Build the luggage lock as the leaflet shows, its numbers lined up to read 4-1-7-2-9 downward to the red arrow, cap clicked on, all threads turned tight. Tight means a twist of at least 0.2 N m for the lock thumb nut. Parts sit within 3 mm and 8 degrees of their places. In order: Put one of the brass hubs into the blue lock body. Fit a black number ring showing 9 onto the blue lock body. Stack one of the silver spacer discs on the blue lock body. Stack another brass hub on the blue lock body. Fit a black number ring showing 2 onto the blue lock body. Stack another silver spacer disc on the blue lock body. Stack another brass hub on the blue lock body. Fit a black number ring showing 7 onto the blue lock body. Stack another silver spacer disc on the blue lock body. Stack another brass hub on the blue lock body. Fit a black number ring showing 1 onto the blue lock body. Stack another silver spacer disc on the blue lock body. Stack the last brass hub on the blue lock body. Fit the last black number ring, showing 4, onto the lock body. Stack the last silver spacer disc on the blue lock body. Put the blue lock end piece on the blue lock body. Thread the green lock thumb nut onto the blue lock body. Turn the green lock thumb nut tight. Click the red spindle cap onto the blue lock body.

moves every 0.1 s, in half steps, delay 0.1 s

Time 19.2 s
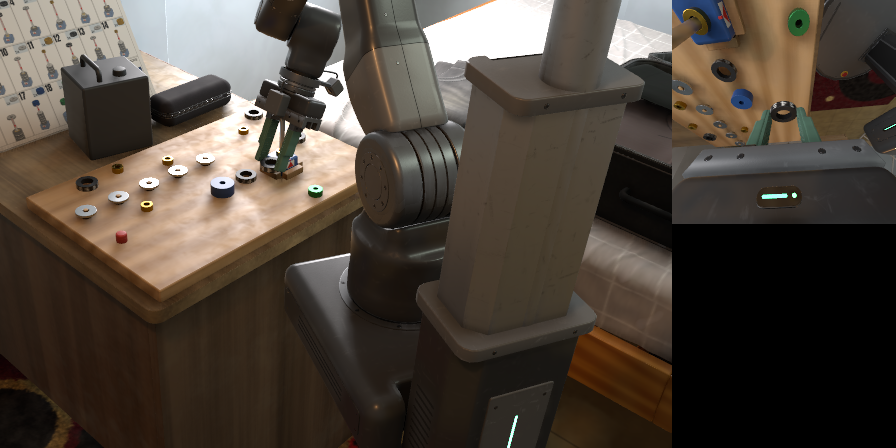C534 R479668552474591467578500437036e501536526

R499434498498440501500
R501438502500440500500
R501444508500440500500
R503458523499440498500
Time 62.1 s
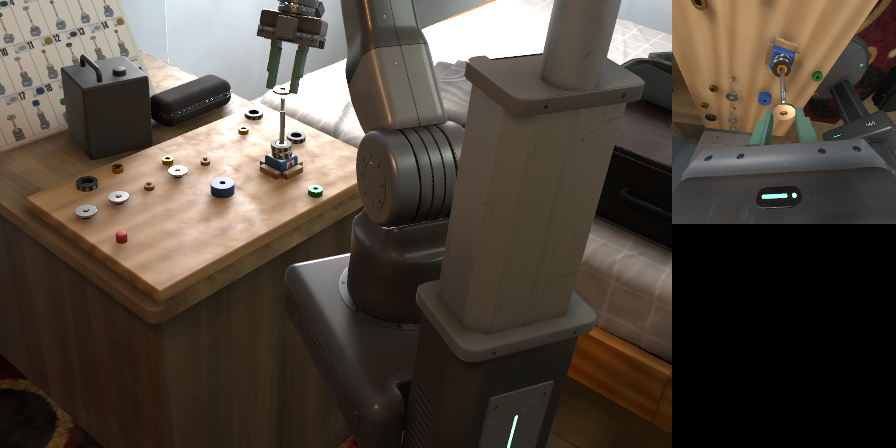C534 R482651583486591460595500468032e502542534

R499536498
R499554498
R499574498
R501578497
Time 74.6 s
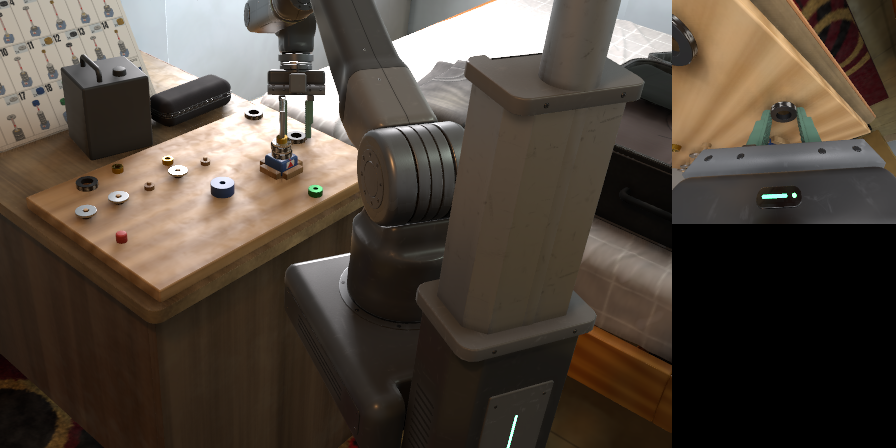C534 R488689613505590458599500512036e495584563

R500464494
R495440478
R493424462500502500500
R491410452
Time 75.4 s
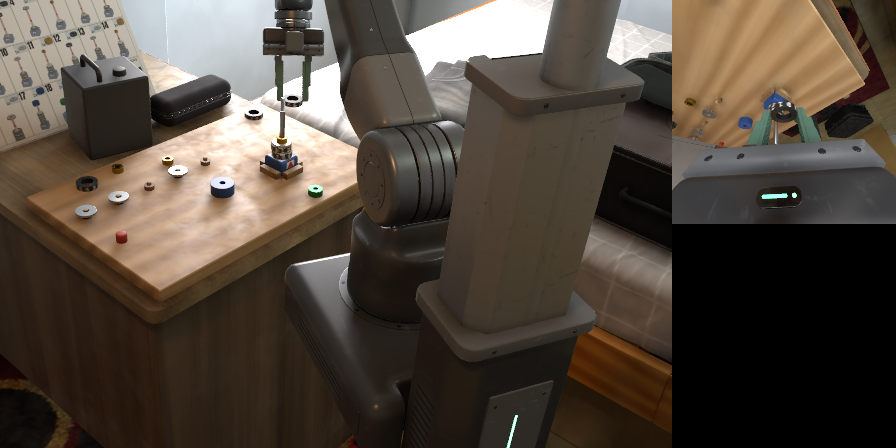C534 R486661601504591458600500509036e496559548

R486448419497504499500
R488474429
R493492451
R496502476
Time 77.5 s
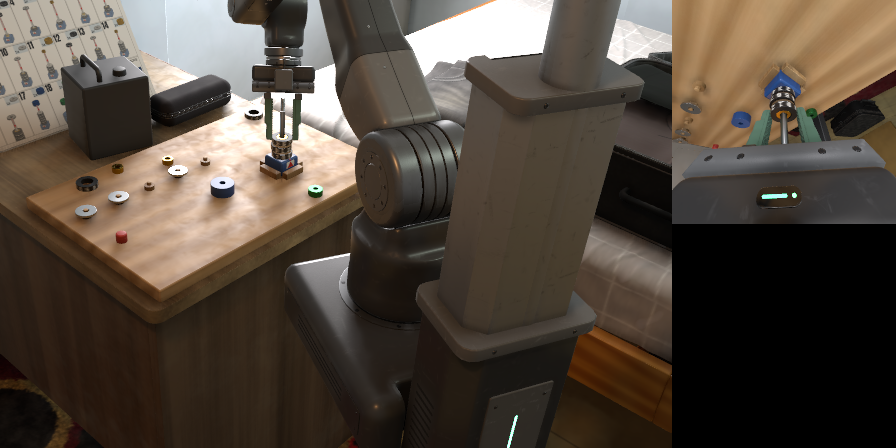C534 R482674583503591458600500507036e493556544

hold
R502502499500500500514
hold
hold
R499500498
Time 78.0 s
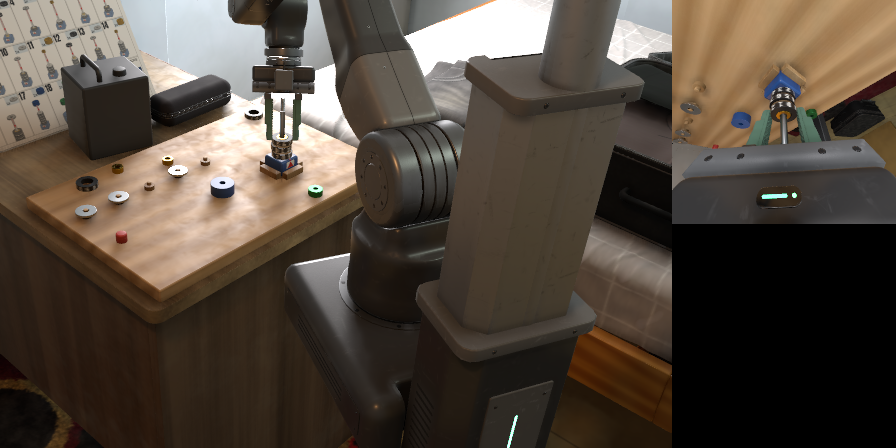C534 R483674583503591458600500507036e493556544

hold
hold
R499494503
R497478510
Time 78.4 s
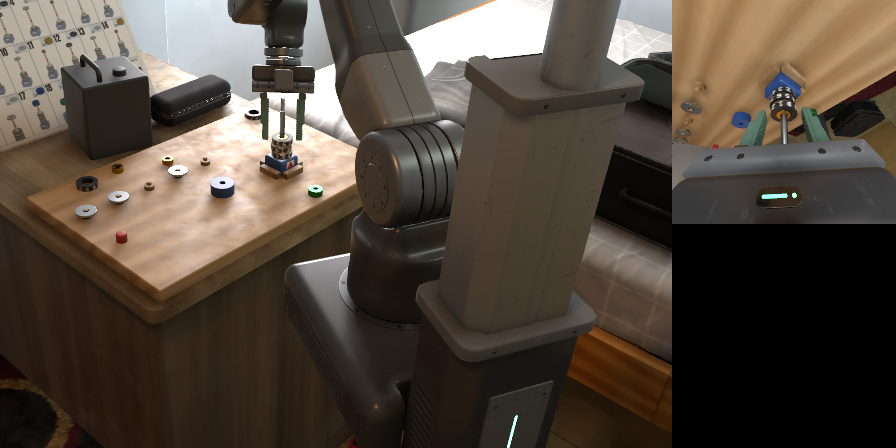C534 R482674583503591458600500507050e493556544

R496470532
R493474563
R476488564500504500500
R448502532500512500500
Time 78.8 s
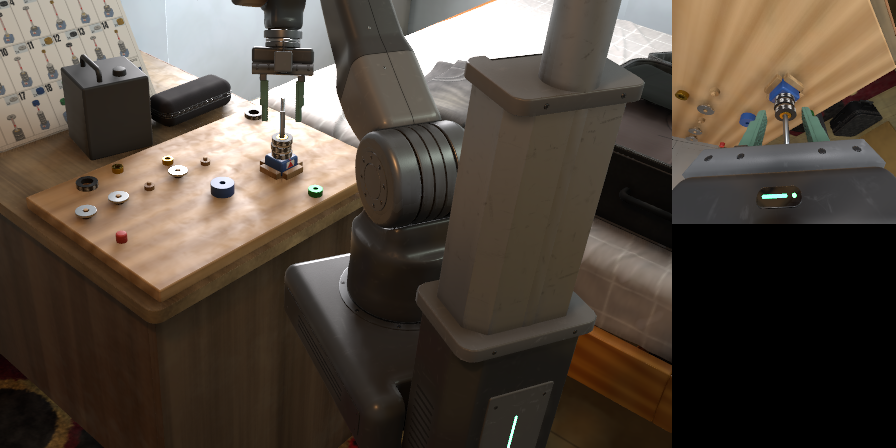C534 R481669593503591458600500507050e493557546

R427512491500518500500
R418520462500520500500
R418526447500520500500
R418526443500520500500
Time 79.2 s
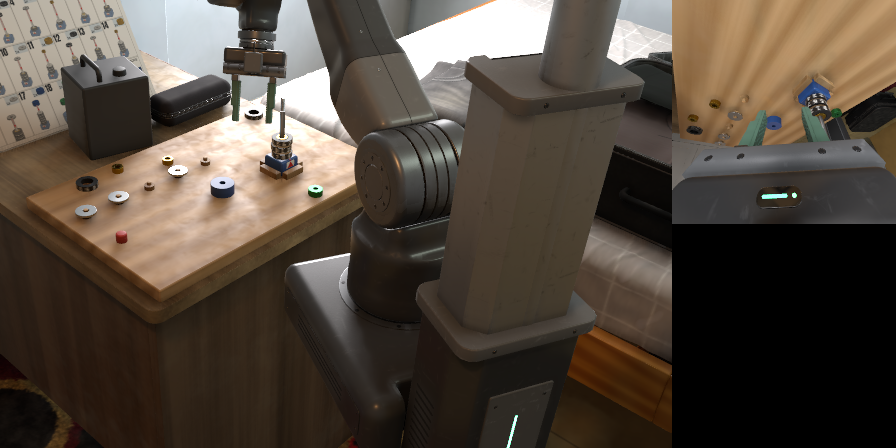C534 R466672591498591458600500494050e487561546

R418526443500520500500
R417526445501520502500
R422526446501520502500
R428522450500518500500
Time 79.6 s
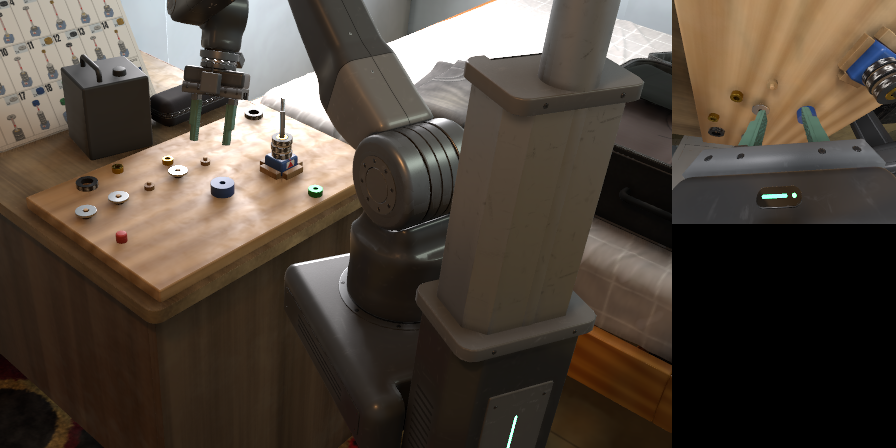C534 R448677579491591459598500479050e479561541

R441518457500516500500
R457514470501512502500
R476508484501506502500
hold
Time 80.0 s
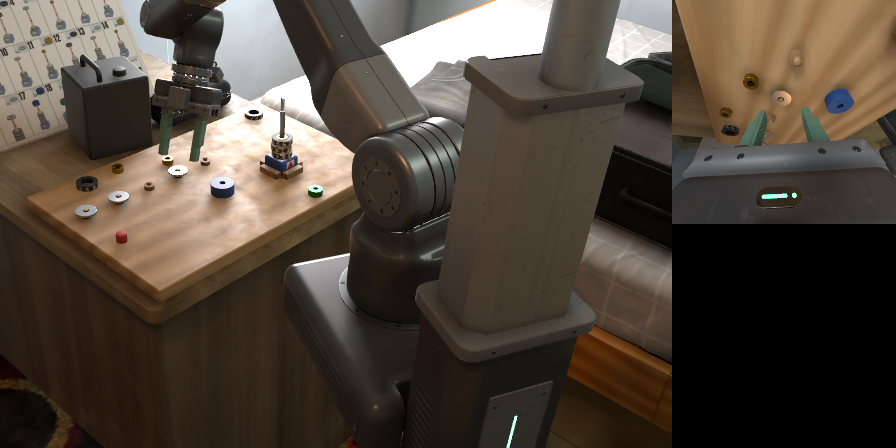C534 R436681572487591460595500469050e472562537

hold
hold
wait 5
R502500499
hold
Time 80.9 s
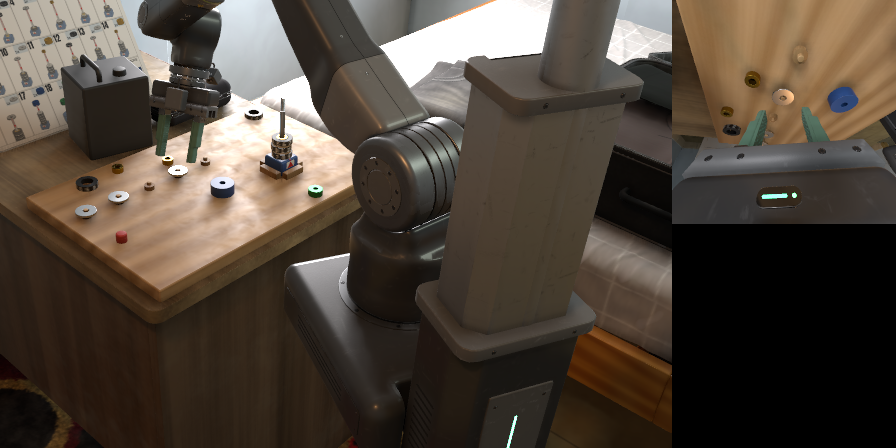C534 R436681571487591460595500469050e472562536

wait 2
R502520499
R502536499
R501536497
R501526497
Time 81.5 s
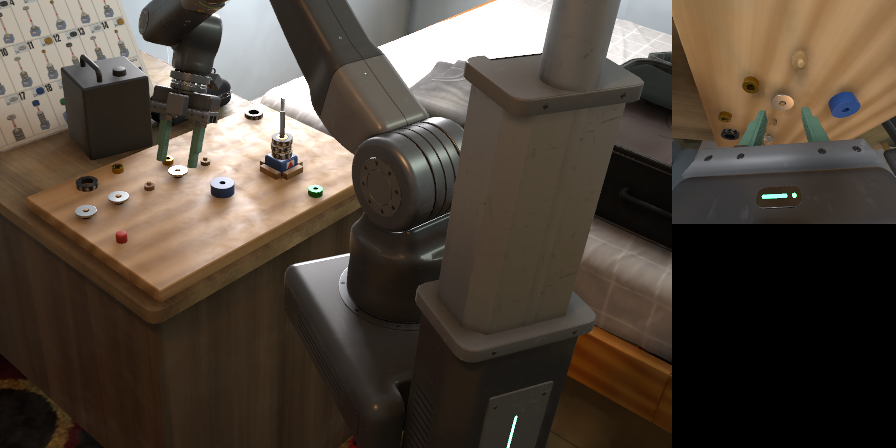C534 R436684571487591460595500469050e471564538

hold
R500504500
hold
hold
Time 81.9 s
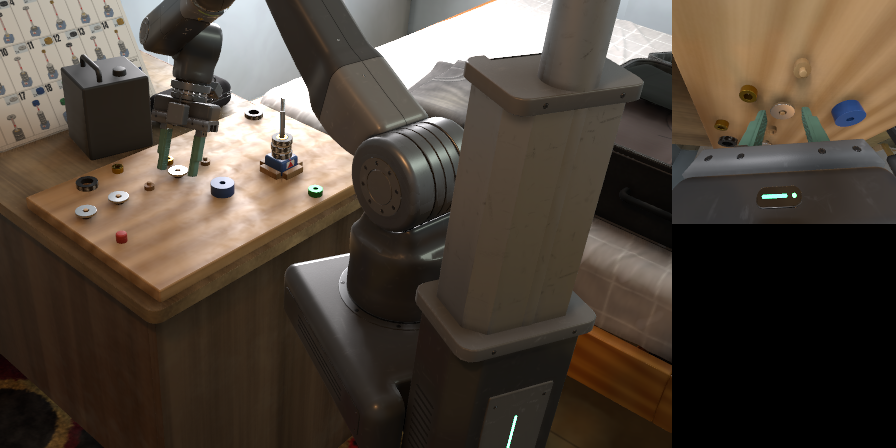C534 R436688571487591460595500469050e470566539

R501502497500500500460
R501502497500500500460
R500502500500500500460
R500500500
R502500499500500500460
R501500497500500500490
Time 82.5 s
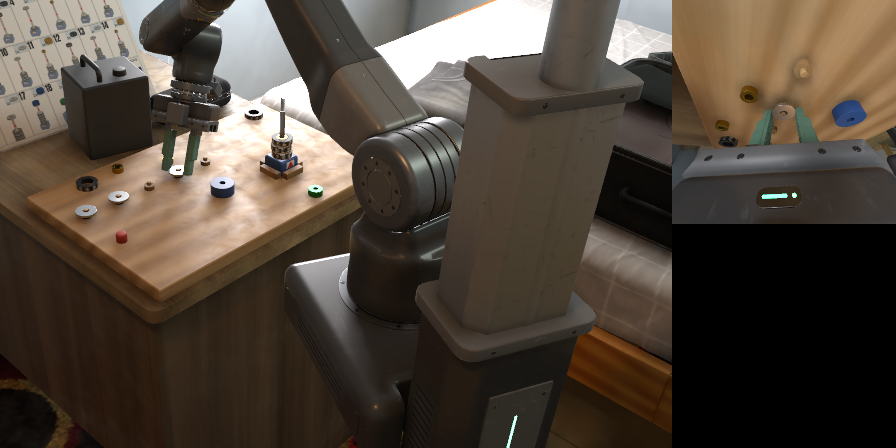C534 R436688571487591460595500469032e470566539

R501498497500500500490
R502484499500500500490
R507468501
R529454508
R553446513
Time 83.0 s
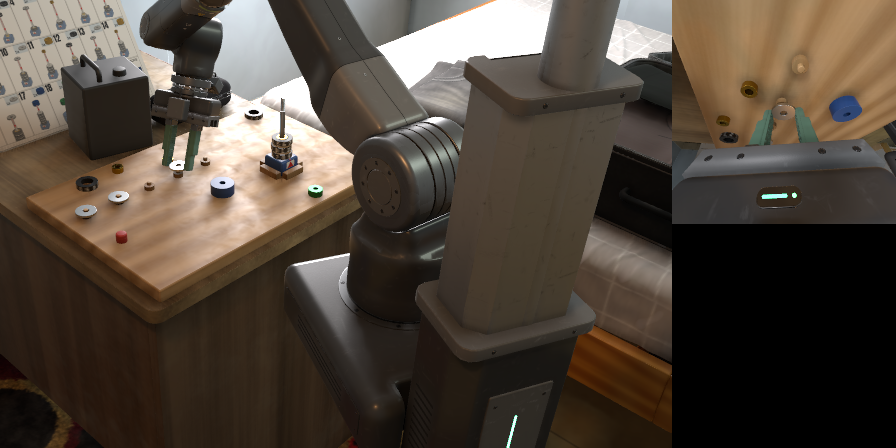C534 R436684572487591460595500469032e471564538

R570436517
R576430516
R579428518
R579430518
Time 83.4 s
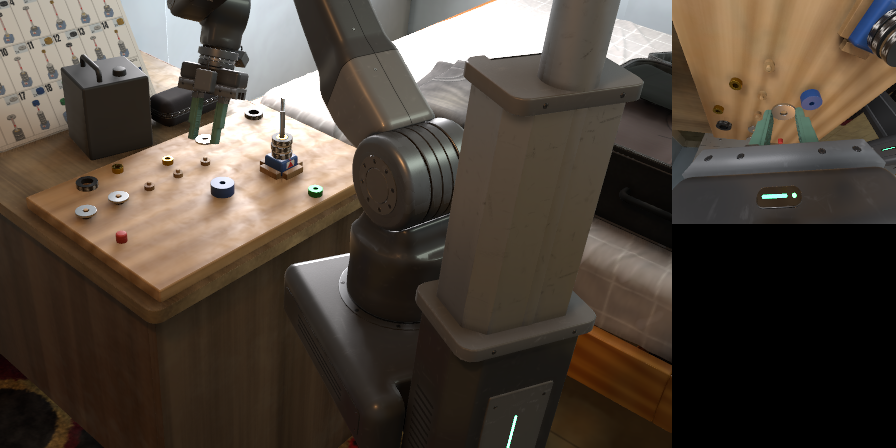C534 R450671575486591460595500469032e482554536

R579430519
R579432519
R582446521
R581462519
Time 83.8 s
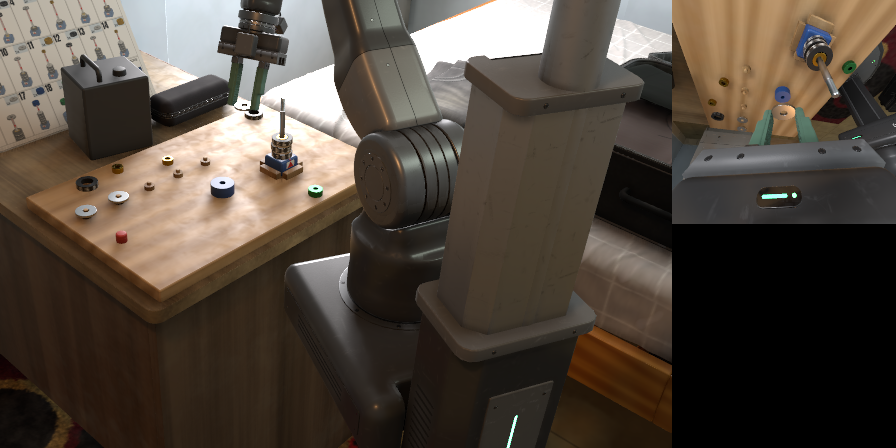C534 R467655579487591460595500469032e494544533

R564480515
R542492509
R520500502
hold
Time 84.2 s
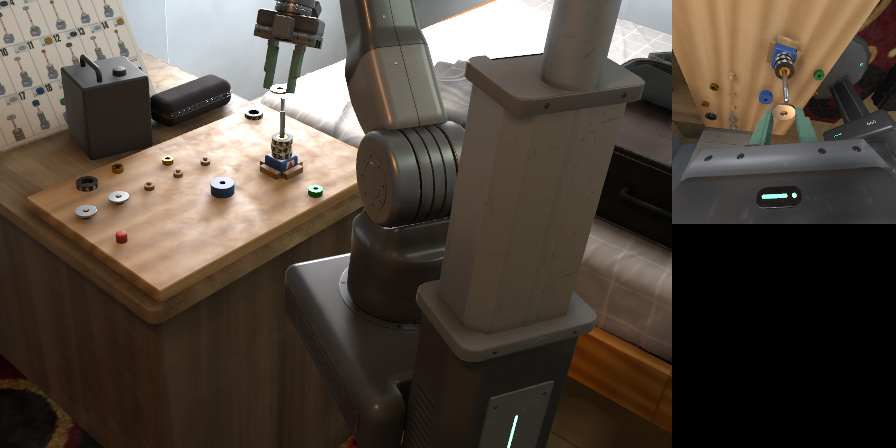C534 R481650583487590460595500469032e502541533

hold
hold
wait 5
R499512498
R499524498
